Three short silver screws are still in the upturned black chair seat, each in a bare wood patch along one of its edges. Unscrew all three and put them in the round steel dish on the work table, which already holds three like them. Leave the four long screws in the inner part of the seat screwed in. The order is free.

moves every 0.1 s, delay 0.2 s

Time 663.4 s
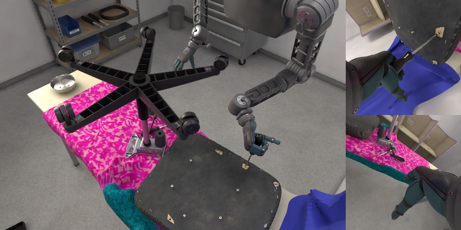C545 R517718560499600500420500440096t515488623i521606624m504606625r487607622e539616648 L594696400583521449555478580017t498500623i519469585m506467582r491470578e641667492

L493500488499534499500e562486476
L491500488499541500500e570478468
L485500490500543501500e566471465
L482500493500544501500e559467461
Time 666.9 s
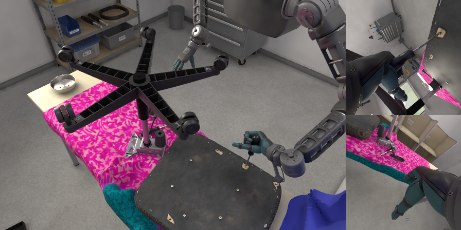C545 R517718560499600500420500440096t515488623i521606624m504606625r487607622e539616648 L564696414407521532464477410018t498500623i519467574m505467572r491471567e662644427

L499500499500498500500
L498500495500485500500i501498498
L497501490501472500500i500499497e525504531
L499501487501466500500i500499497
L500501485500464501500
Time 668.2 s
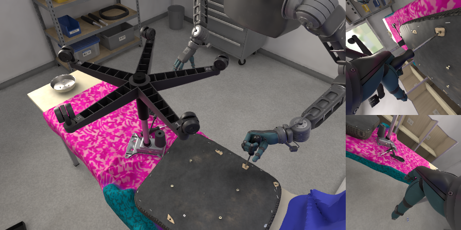C545 R517718560499600500420500440096t515488623i521606624m504606625r487607622e539616648 L569695396437522426571478433019t498500623i520465572m505467572r491470567e680646465

L512502496499469501500e507492486
L513503497498466500500e495507501
L513503500499464500500e482524525
L514504503499464500500
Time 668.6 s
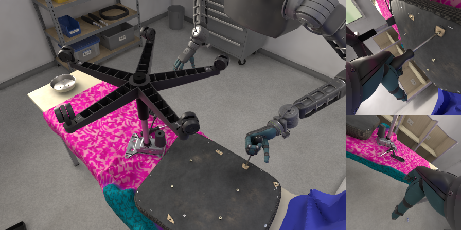C545 R517719560499600500420499440096t515488623i521606624m504606625r487607622e539616648 L576695392476522405593478472019t498500623i520465572m505466572r491470567e684641464

L514504504499464499500
L513504506499463499500e455534543
L512504508499463499500e455530524
L512503509499464499500e459526503
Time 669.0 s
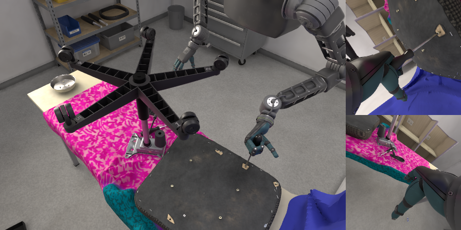C545 R517718560499600500420499440096t515488623i521606624m504606625r487607622e539616648 L585695393527523407595478523019t498500623i520465572m505466572r491470567e674652476

L511503510499464498500e460525490
L510503512499463498500e458523483
L506503511499471498500e465516484
L502503506499485498500e481508490
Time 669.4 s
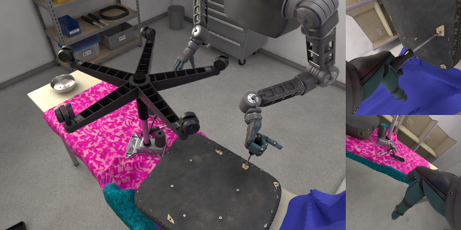C545 R517719560499600500420499440096t515488623i521606624m504606625r487607622e539616648 L592695397571523433571478567019t498500623i520465572m505466572r491470567e658663480

Le492503496
hold
L499503501499500498500
Li500501504m500499507r500499507
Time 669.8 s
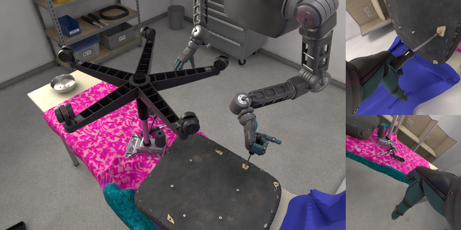C545 R517718560499600500420499440096t515488623i521606624m504606625r487607622e539616648 L594695400583523449556478580019t498500623i520465572m505466572r491470567e650666476

hold
Li501500505m500498508r500498508
Li501500504m500500505r500499506
Li500501503m500502503r500501503
Li499502502m500502502r500502502
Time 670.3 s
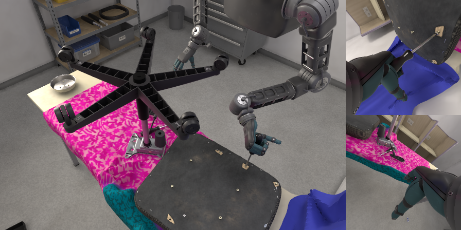C545 R517718560499600500420500440096t515488623i521606624m504606625r487607622e539616648 L594696400583522449555477580019t498500623i520466576m505466578r491469574e649667476

Li499502502
Li500502502r500500501
Li500501503r500499500
Li500501503
Li500501503
Li500500503m501500500
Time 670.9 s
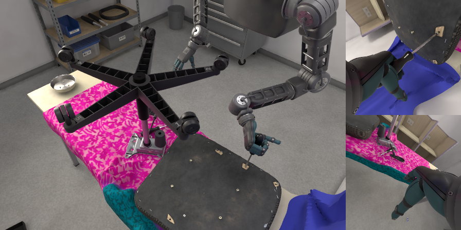C545 R517718560499600500420500440096t515488623i521606624m504606625r487607622e539616648 L594696400583521448556477580017t498500623i520468582m505467582r491470578e649667476

Li500500502
Le497501507
L499500500e492502520
Le487502529
Le485500531
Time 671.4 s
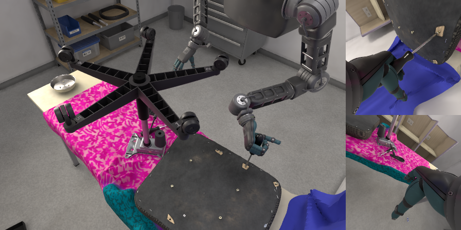C545 R517718560499600500420499440096t515488623i521606624m504606625r487607622e539616648 L594696400583521448555477580017t498500623i520469585m506467582r491470578e649667477

Le484499531
L500500500e483498530
Le482497529
L497500496499511500500e510495508
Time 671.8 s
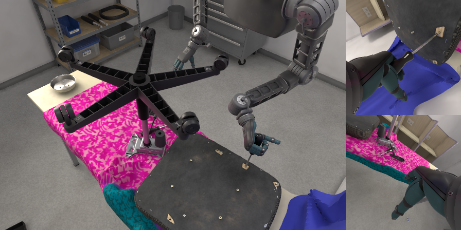C545 R517718560499600500420499440096t515488623i521606624m504606625r487607622e539616649 L594696400583521449555477580017t498500623i520469585m506467582r491470578e642667489

L493500491499526500500e547490484
L492499488499537499500e567482471
L488500489500542500500e569474467
L484500492500544500500e563469466
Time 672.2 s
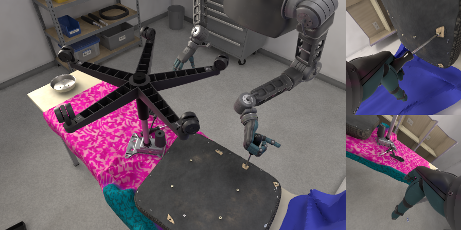C545 R517718560499600500420500440096t515488623i521606624m504606625r487607622e539616649 L591696397568520430573478565017t498500623i520469585m506467582r491470578e647665493

L483500494500544500500
L483500496500544500500
L482499498500545501500
L482498501500542501500
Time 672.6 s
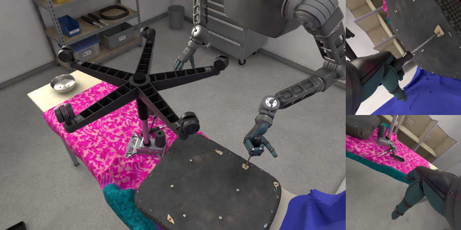C545 R517718560499600500420500440096t515488623i521606624m504606625r487607622e539616649 L582696393514520403597477509017t498500623i520469585m506467582r491470578e673653479

L485499505500535500500
L488501506501530499500e488514523
L488502507501530500500e486515509
L487500509500536500500e491508481
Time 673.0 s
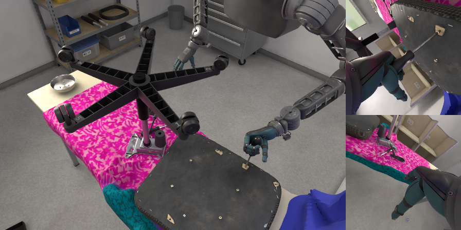C545 R517718560499600500420500440096t515488623i521606624m504606625r487607622e539616649 L573695394460520411587477456017t498500623i520469585m506467582r491470578e682644469

L487498511500541500500e497499454
L489498514500544500500e495494441
L491498516500544500500e488493438
L493498517500544500500
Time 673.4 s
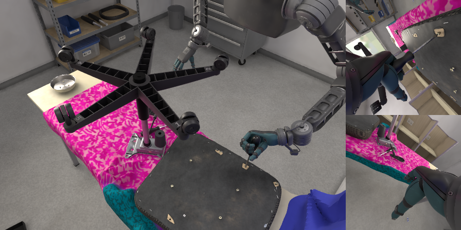C545 R517718560499600500420500440096t515488623i521606624m504606625r487607622e539616648 L566696399420521444551477417017t498500623i520469585m506467582r491470578e678648464

L496499518500544500500
L500499518500545500500
L503500516500539500500
L502500508499523499500
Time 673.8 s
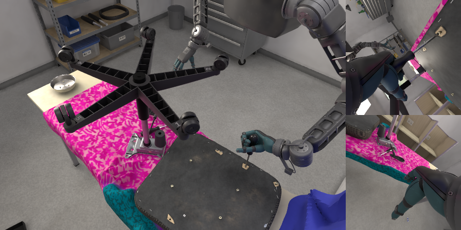C545 R517718560499600500420499440096t515488623i521606624m504606625r487607622e539616648 L563696410402520504491477403017t498500623i520469585m506467582r491470578e671645439

hold
hold
L501500501
hold
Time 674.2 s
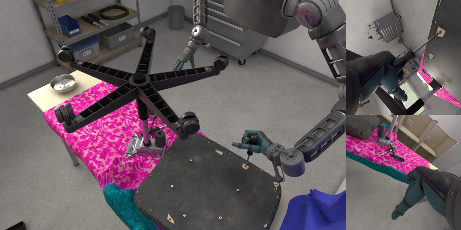C545 R517718560499600500420500440096t515488623i521606624m504606625r487607622e539616648 L564696414407521532464477410017t498500623i520469586m506467582r491470578e663644427

L500500500
Li500500497m500499498r500500498
Li499500495m499502492r501502492
hold
Li500500496m500501493r500501493
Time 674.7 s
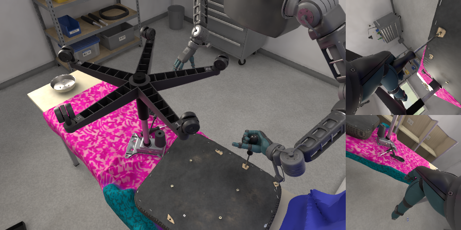C545 R517718560499600500420500440096t515488623i521606624m504606625r487607622e539616648 L564696414407521531464477410017t498500623i520469585m506467582r491470577e663644427

Li500499496m500499496r500499495
Lm500498497r500499495
Li500499497m500498497r500499495
Li500499497m500498497r500500494
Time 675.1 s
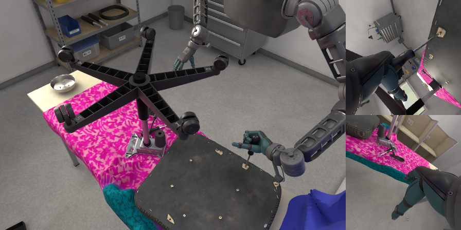C545 R517718560499600500420500440096t515488623i521606624m504606625r487607622e539616648 L564696414407521531464477410016t498500623i519469579m506468573r491471569e663644427

Li500499497
Li500499497
Li500499497
Li500498497
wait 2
L499500497501491501500i501498497
L497501491501477501500
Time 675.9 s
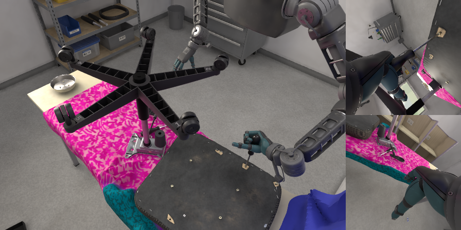C545 R517718560499600500420500440096t515488623i521606624m504606625r487607622e539616648 L564696414407521531464477410019t498500623i519465572m505467572r491471567e663644427

L499502487501468500500e527504536
L500502485501464500500
L502502486501463501500
L505502486500463501500
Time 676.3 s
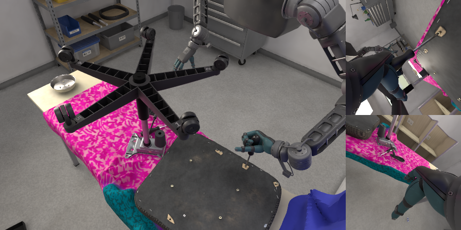C545 R517719560499600500420500440096t515488623i521606624m504606625r487607622e539616648 L563696408402521499496478403019t498500623i520464572m505466572r491471566e669645435

L507503486500463500500
L508503487500463500500
L510503489500463501500
L511503491500463501500
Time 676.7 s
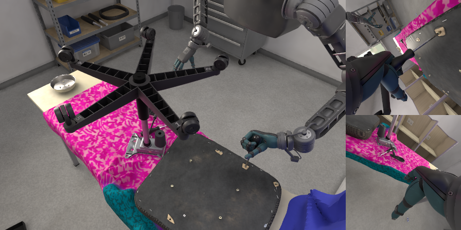C545 R517718560499600500420500440096t515488623i521606624m504606625r487607622e539616648 L565695400417522449546477414019t498500623i520464572m505466572r491471566e678646454

L512504492500465501500
L513504494499467501500
L513503495499468501500
L514503497499466500500e499501494
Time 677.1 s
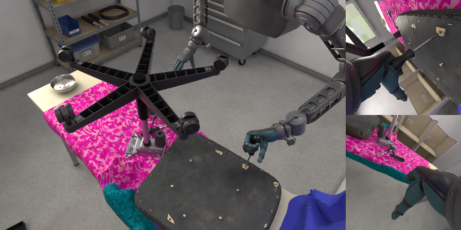C545 R517718560499600500420499440096t515488623i521606624m504606625r487607622e539616648 L572695394452522415582478448019t498500623i520464572m505466572r491471566e681645468

L514503498498464500500e485521522
L513504503498463500500
L514504504498463500500
L514504504498463500500
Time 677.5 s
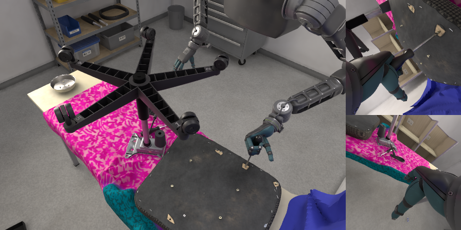C545 R517719560499600500420499440096t515488623i521606624m504606625r487607622e539616648 L580695392498522403597478493019t498500623i520464572m505466572r491471566e683643465

L513504507499463499500e455532532
L512504509499463499500e459527508
L512503510498463498500e460524492
L511503512498463498500e459522485
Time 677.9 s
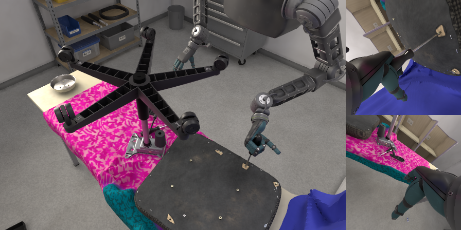C545 R517718560499600500420499440096t515488623i521606624m504606625r487607622e539616648 L588695394548523415587477543019t498500623i520464572m505466572r491471566e667657482

L509503512498468498500e463518483
L505503507499481498500e477511489
L502503503499492498500e489505495
hold
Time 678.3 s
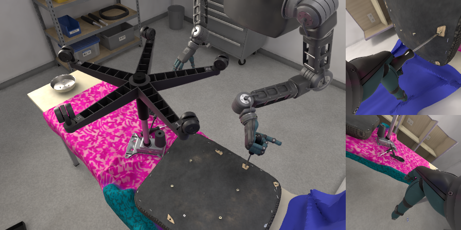C545 R517718560499600500420499440096t515488623i521606624m504606625r487607622e539616648 L593695399581523446559478578019t498500623i520464572m505466572r491471566e652666477

hold
L499503501i500501504m500500506r500500506
Lm500498508r500499507
Li501500505m500498508r500499508
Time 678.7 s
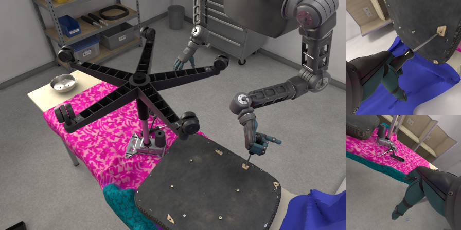C545 R517718560499600500420499440096t515488623i521606624m504606625r487607622e539616648 L594695400583523448556478580019t498500623i520464572m505466572r491471566e650667476

Li501500504m500500505r500498508
Li500501503m500502502r500501504
Li499502502m500503502r500502503
Li499502501r500501500
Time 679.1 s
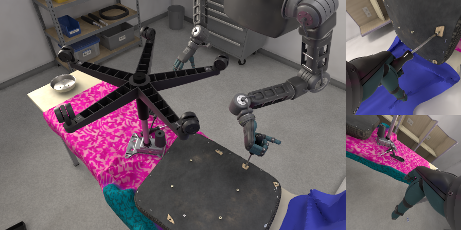C545 R517718560499600500420499440096t515488623i521606624m504606625r487607622e539616648 L594696400583522449555477580020t498500623i521465578m505465581r491470577e649667476

Li499502502m500500501
Li500502502r500498500
Li500501503
Li500501503r500499500
Li500501503
Li500500503
Le496501512
Li500500501e491501523
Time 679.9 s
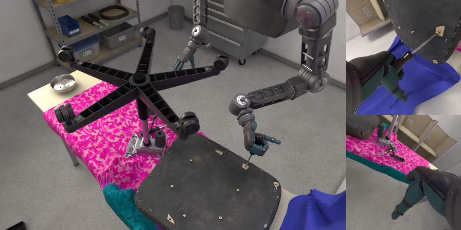C545 R517718560499600500420500440096t515488623i521606624m504606625r487607622e539616648 L594696400583521448555477580017t498500623i519469584m505467582r491470578e649667476

L499501501e488501528
Le487500528
L499500499500502500500e489499525
L497500496499514500500e517493506
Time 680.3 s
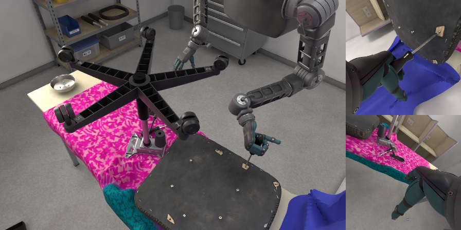C545 R517718560499600500420500440096t515488623i521606624m504606625r487607622e539616648 L594696400583521449555477580017t498500623i519469586m505467582r491470578e645667484

L493500491499529500500e548485485
L492500488499538499500e563477473
L487500489500542500500e562470471
L483500492500544500500e559464464
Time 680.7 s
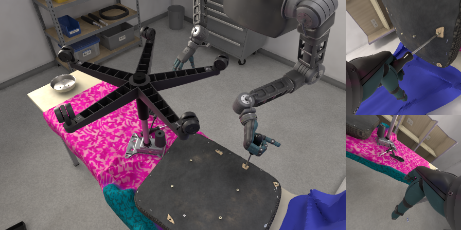C545 R517718561499600500420499440096t515488623i521606624m504606625r487607622e539616649 L591696398571521433570478567017t498500623i519469586m505467582r491470578e652664487

L483499494500544500500e553459453
L483499496500544500500e544457448
L481498499500545501500e531461456
L484500502500536501500e517476477
